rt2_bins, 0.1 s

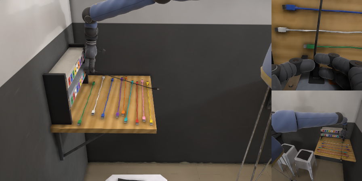R 881 -793 954, 9 -1 -100, 2 100 -1, 3, tips 0 -15 159, 15 4 160, -15 15 160. Base. Camera 593 595 1557, 0 -88 -47, -100 -1 1

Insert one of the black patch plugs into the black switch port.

0 128 129 128 129 129 123 255 128 128 128 128 128 128 128 128 128 128 128 128
